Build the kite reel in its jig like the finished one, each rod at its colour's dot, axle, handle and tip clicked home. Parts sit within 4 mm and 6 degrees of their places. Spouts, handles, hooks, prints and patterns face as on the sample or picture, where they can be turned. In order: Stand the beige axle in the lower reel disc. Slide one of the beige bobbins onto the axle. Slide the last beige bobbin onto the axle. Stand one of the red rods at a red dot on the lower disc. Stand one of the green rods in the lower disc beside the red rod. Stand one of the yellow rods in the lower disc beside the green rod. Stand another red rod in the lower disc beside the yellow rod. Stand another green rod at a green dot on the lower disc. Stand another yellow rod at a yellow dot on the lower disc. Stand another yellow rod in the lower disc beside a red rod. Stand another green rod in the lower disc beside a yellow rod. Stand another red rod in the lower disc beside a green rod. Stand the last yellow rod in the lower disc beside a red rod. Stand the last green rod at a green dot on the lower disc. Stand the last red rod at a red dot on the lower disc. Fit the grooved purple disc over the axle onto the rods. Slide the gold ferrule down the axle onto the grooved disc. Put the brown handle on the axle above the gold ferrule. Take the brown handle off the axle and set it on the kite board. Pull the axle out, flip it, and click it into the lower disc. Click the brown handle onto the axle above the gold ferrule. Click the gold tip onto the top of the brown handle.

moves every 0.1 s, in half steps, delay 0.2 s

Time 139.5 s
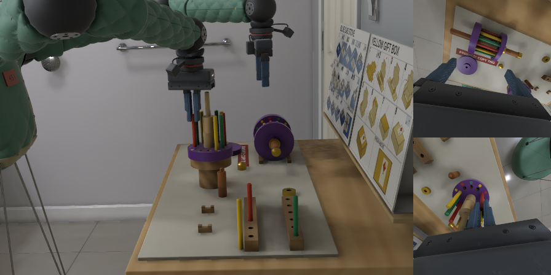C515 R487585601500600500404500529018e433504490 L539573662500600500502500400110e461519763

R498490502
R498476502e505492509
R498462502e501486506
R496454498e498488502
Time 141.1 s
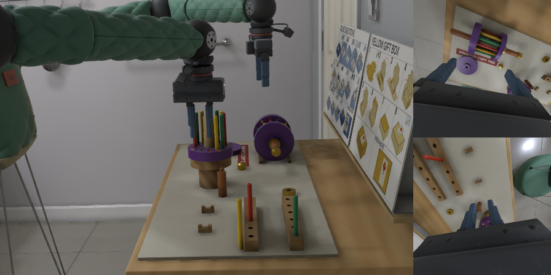C515 R493586553500600501401500513026e403516465 L539573662500600500502500400110e461519763

R526520404498488500500e480526485
R528522403498488498500e481522488
R528522401500488498500e487516492
R528520403500488500500
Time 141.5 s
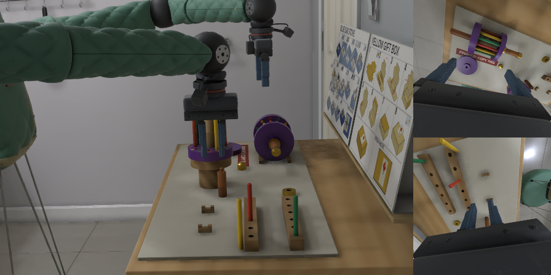C515 R499591532500600500400500503026e394521461 L539573662500600500502500400110e461519763

R530520405498488500500
R529520411498492500500
R523518426498496500500
R516512448500498498500
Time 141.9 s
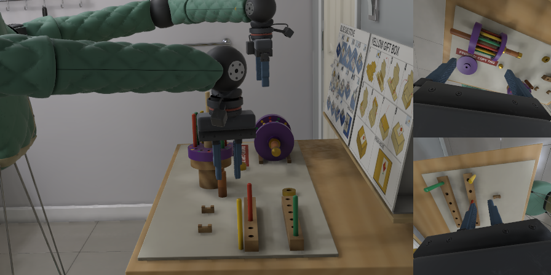C515 R505596511500600500400500495026e391525459 L539573662500600500502500400110e461519763

R507504475
R501498492
R500496500498500500500
hold
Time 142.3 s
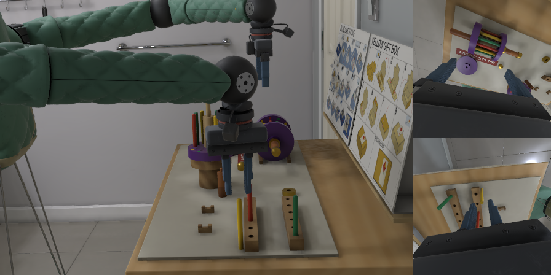C515 R508599503500600501400500494026e390526458 L539573662500600500502500400110e461519763

hold
R498510502e519494508
R498524502
R498530502
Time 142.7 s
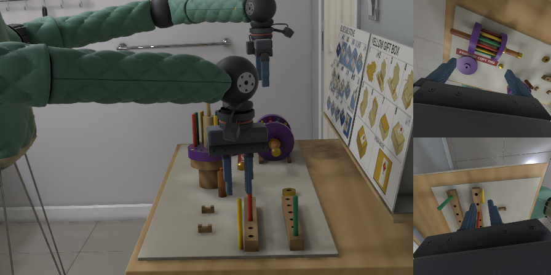C515 R508600503500600500400500494026e390526458 L539573662500600500502500400110e461519763

R498530502
R498516502
R498504504
hold
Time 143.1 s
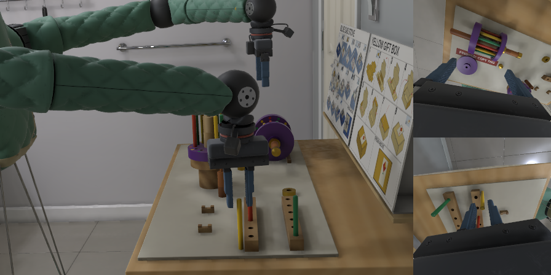C515 R508606503500600500400500494026e391527458 L539573662500600500502500400110e461519763

R498496502500500500474
hold
R498496502
hold
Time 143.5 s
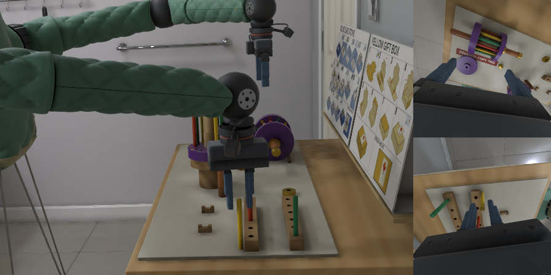C515 R508606503500600500400500494011e391527459 L539573662500600500502500400110e461519763

R498494502
R498480502
R496460503
R495430507
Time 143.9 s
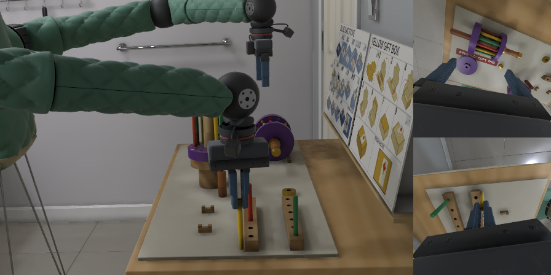C515 R508605503500600500400500494008e391527458 L539573662500600500502500400110e461519763

R494408513
R489410539500498500500e517472510
R482426568500496500500e523470513
R477442594500494500500e536474518
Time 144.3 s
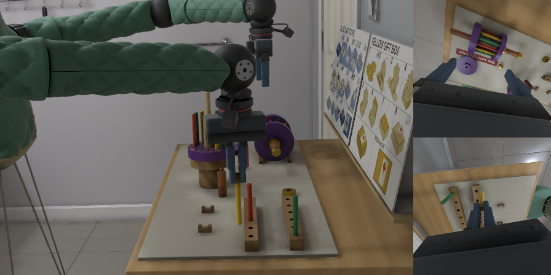C515 R507590507500600500400500494008e390523458 L539573662500600500502500400110e461519763

R473460606500494500500e542478521
R473472610500494502500e547478524
R472480611500492500500e551482526
R472484615500492500500e553478529
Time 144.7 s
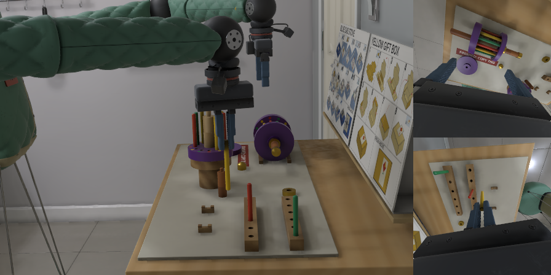C515 R502580528500600500401500490008e394518461 L539573662500600500502500400110e461519763

R472486611502494500500e556476533
R472484611502494500500e558474535
R472486611500494500500
R474488614500494500500
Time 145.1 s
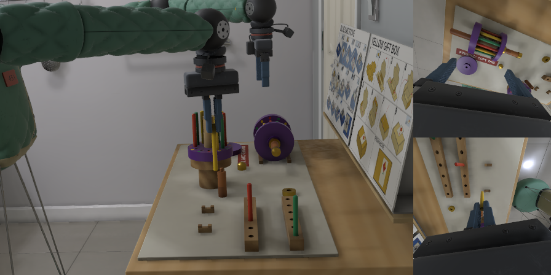C515 R497578551500600500401500485008e403513466 L539573662500600500502500400110e461519763

R474490614502494500500e570476551
R474490612502494500500e568474553
R474490612500494500500e572476557
R477494606500494500500e571480561
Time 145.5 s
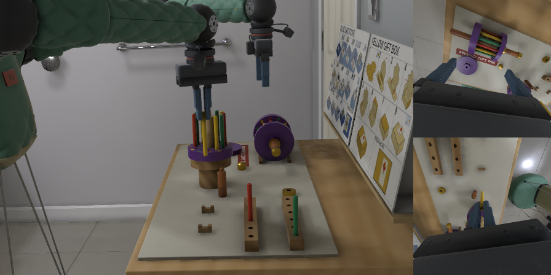C515 R492576576500600500402500480008e416507475 L539573662500600500502500400110e461519763

R478498598e565482558
R484508565
R492514535
R495510511
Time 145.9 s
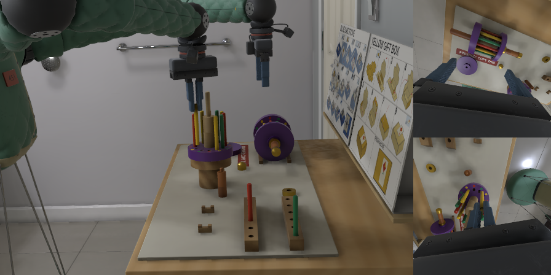C515 R489577595500600499403500477008e428503486 L539573662500600500502500400110e462519763

hold
R498496502
hold
hold
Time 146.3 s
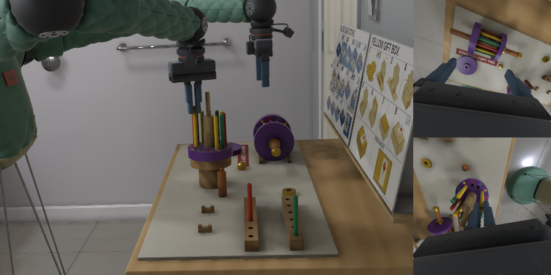C515 R488578596500600500403500478008e429503486 L539573662500600500502500400110e461519763

hold
R498500502
R498504500
R498508500
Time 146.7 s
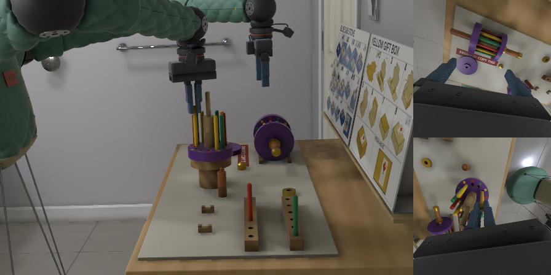C515 R488579597500600500403500478008e429503487 L539573662500600500502500400110e461519763

R498512502
R498518504
R498524504
R498526502
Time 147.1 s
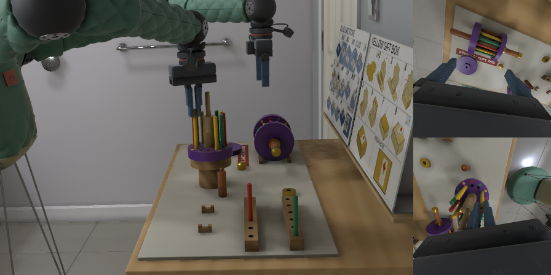C515 R488581596500600500403500478008e429505487 L539573662500600500502500400110e461519763

R498524502
R498514502
R498502502
hold
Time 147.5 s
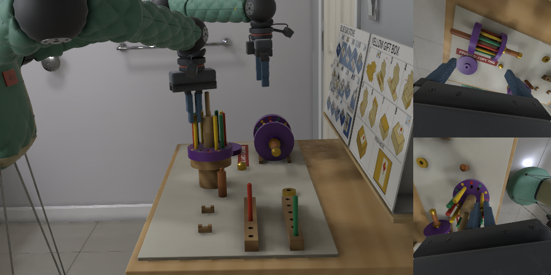C515 R488585596500600500403500478008e430506487 L539573662500600500502500400110e462519763

hold
R498496502
hold
hold
hold
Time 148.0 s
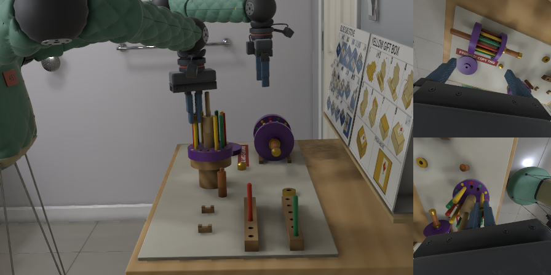C515 R488585596500600500403500478008e430506486 L539573662500600500502500400110e461519763

R498496502500500500510
R498496502500500500508
hold
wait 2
R498486502
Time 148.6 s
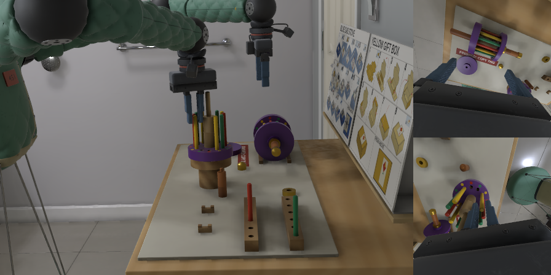C515 R488585596500600500403500478016e430506486 L539573662500600500502500400110e461519763

R498472502
R500458500
R501454494
R512464471
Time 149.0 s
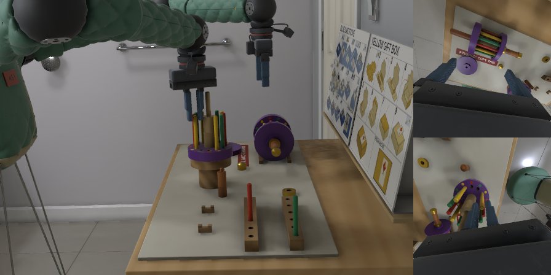C515 R488581596500600500403500478016e429505486 L539573662500600500502500400110e461519763

R523484444e480506481
R534502419500496500500
R541512408500492500500
R544520403498490500500
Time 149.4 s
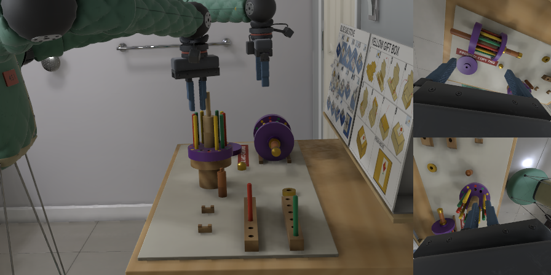C515 R492576588500600500403500477016e423506481 L539573662500600500502500400110e462519763

R544522405498488498509e477528475
R544524405500488498500e478524479
R544522407500488500500
R546524407498488500500
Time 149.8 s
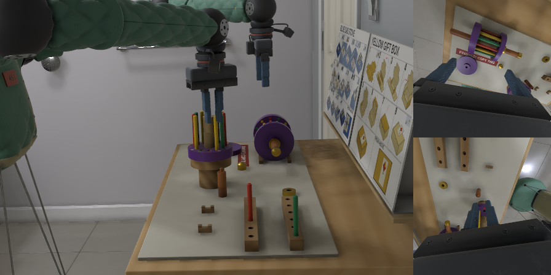C515 R502581567500600500405500469025e415512473 L539573662500600500502500400110e461519763

R545524409498488500500
R546522407500486500500e497520494
R546522407500486498500e502516498
R548522407498488498500e506514501
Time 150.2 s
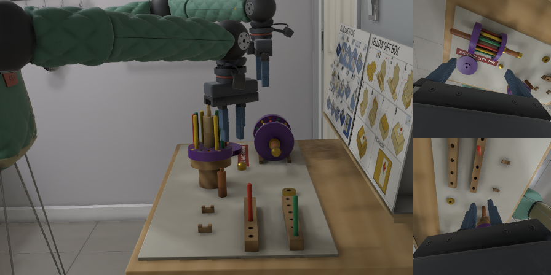C515 R512587546499600500408500461025e410517469 L539573662500600500502500400110e461519763

R547522409498488500500e513514506
R549522409498488500500
R551522410500488498500
R551520413500490498500
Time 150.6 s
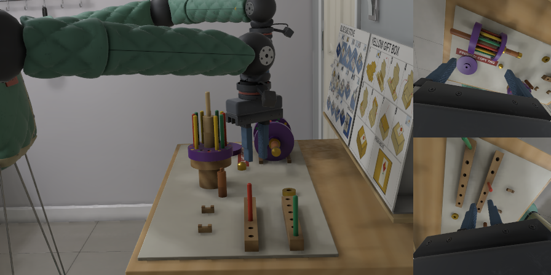C515 R522592526499600500412500452025e410520468 L539573662500600500502500400110e461519763

R548518417498492498500
R535514440498494500500
R525510461e532504520
R512504483
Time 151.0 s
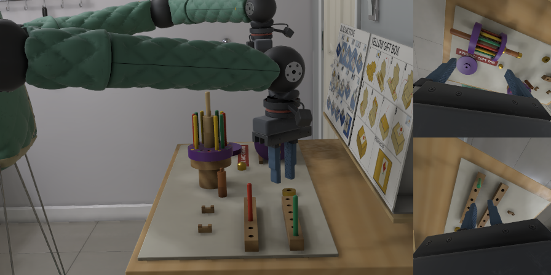C515 R533597507500600500416500446025e412523469 L539573662500600500502500400110e461519763

hold
hold
hold
R498510502
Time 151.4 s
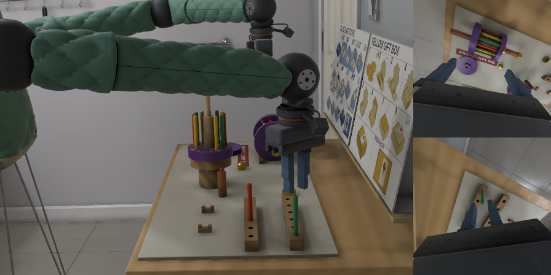C515 R535599503500600500416500445025e413523470 L539573662500600500502500400110e461519763

R498526502
R498532502
R498528502
R498514502
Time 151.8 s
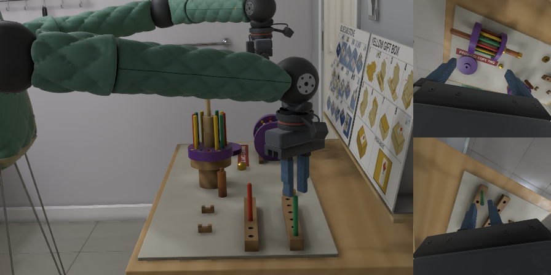C515 R535603503500600500416500445025e414524470 L539573662500600500502500400110e461519763

hold
hold
R498496502500500498475
R498496502
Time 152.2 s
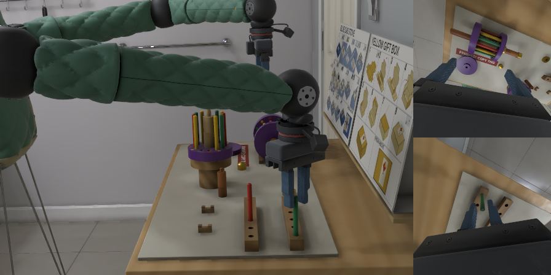C515 R535606503500600500416500445025e414525470 L539573662500600500502500400110e461519763

hold
hold
R498494502
R498482502
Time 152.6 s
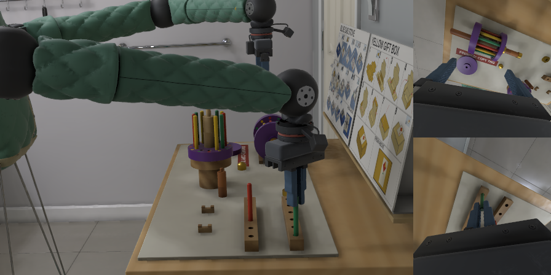C515 R535606503500600500416501445008e414525470 L539573662500600500502500400110e461519763

R498464502
R495440505
R493424511e509478509
R482420534e509476509
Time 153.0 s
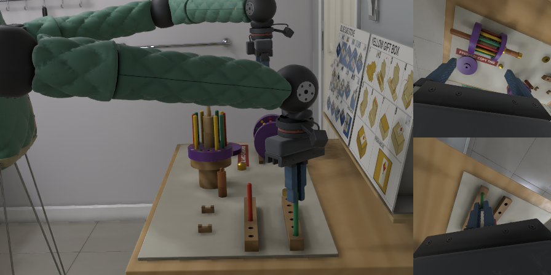C515 R535602503500600500416500445008e413524470 L539573662500600500502500400110e461519763

R471432559500498502500e513478512
R462448580500496502500e513480512
R456456593500494500500
R452468597500494500500
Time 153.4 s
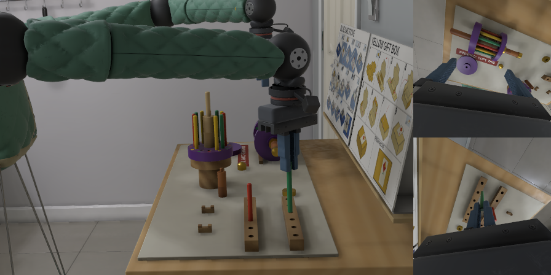C515 R531587512500600500417500445008e411518470 L539573662500600500502500400110e461519763

R452474597500494500500
R452480597500494502500
R452482597502494502500e526488519
R452484599502494500500e528484521
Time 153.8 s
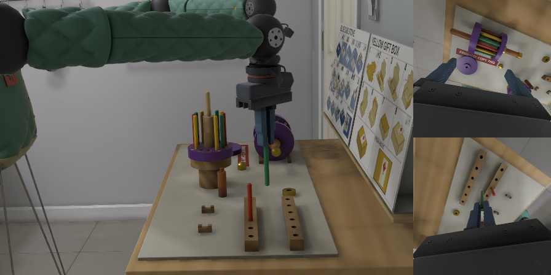C515 R522581532501600499419500441008e411516470 L539573662500600500502500400110e461519763

R450484601500494500500e530486522
R450484599500494500500e533488524
R450488597502494500500e535488526
R448488598502494500500
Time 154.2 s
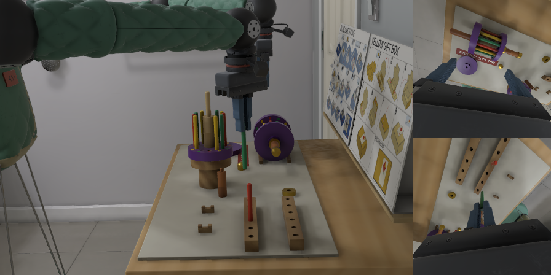C515 R512578553500600499422500438008e414512473 L539573662500600500502500400110e461519763

R448488598500494500500
R448488596500494502500
R450490595500494502500e546482540
R451494587500494500500e542482539
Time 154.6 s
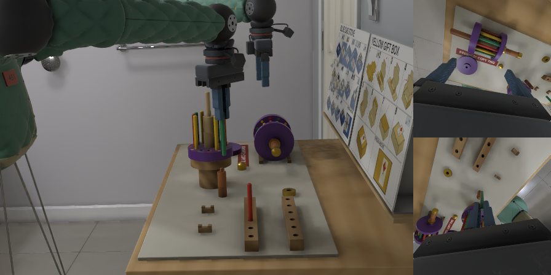C515 R502577573501600500425500434008e421509478 L539573662500600500502500400110e461519763

R454500579e540488537
R467506552
R483512526
R493510509
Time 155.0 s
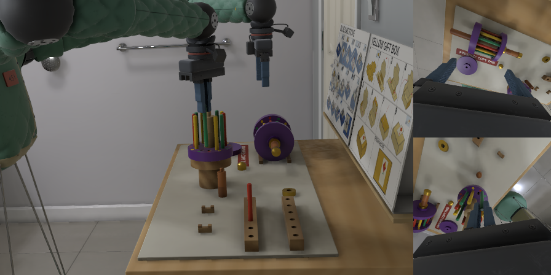C515 R492576591501600499427500432008e427505484 L539573662500600500502500400110e461519763

hold
hold
hold
R498498504
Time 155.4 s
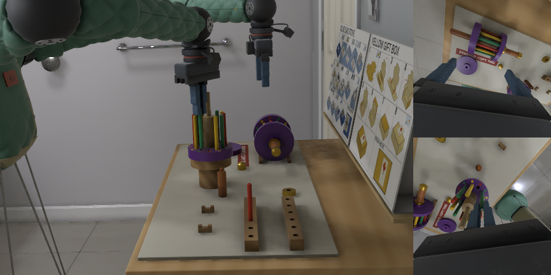C515 R491579592500600500427500432008e428506484 L539573662500600500502500400110e461519763

R498502504502500500500
R498508502
R498514502
R498518502
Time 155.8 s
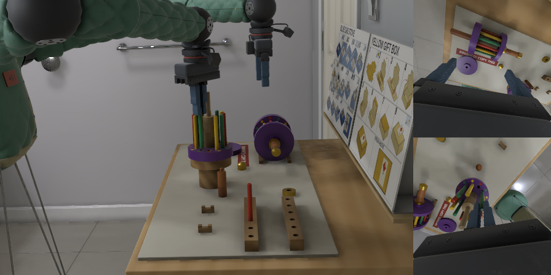C515 R491579593500600501427501432008e428507484 L539573662500600500502500400110e461519763

R498524504
R498524504
R500522502
R500510502
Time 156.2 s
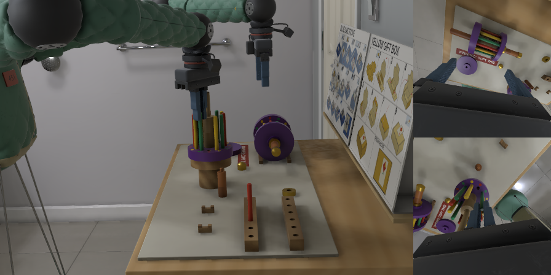C515 R491583593500600500427500432008e429509485 L539573662500600500502500400110e461519763

R498500502
R498498504
hold
hold
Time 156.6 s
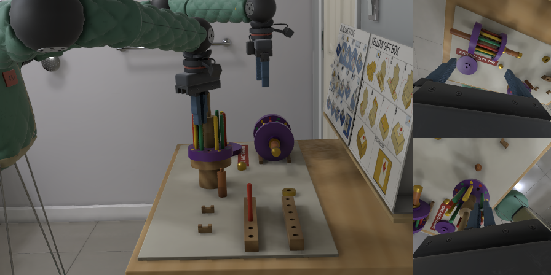C515 R491585592500600500427500432008e429509484 L539573662500600500502500400110e461519763

hold
R498498502500500500510
R498498502500500500508
hold
hold
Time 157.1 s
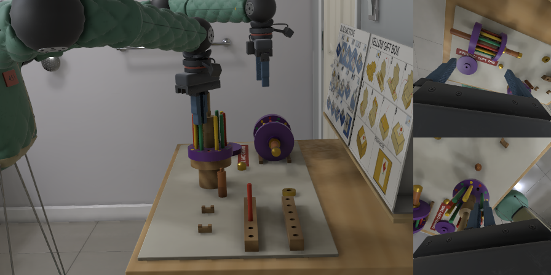C515 R491585593500600500427500432016e429509485 L539573662500600500502500400110e461519763

R498488502
R498476502e507490509
R498464502
R500456500
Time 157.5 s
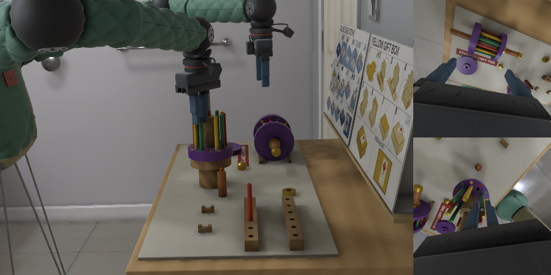C515 R491583593500600500427500432016e428508484 L539573662500600500502500400110e461519763

R506464487500498500500
R515486463500494500500
R523506440500488500500
R532520419500482500500e475524473
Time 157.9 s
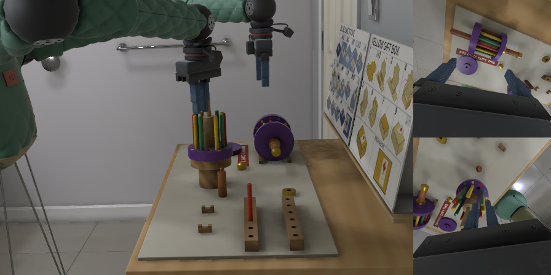C515 R493577589500600500428500430016e426507482 L539573662500600500502500400110e462519763

R535524412500478500509
R535526408498476500500
R531526411498478498500
R531524409498478498500e478526479
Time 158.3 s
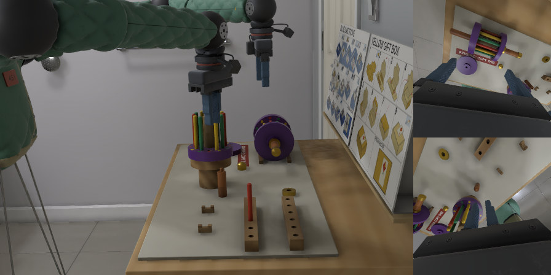C515 R501583570499600501440500420024e418513475 L539573662500600500502500400110e461519763

R531524407500476500500e482522484
R534522405500476500500e482522484
R530524405498476500500e484522486
R528522403498476498500
